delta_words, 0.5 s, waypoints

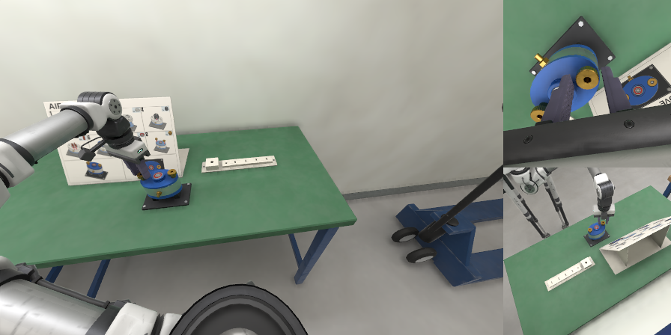R -357 413 413, 0 100 0, -93 0 36, 36. Camera 545, 0 69 73, 100 0 0

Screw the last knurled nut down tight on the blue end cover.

R right 0 ccw 2 close 36
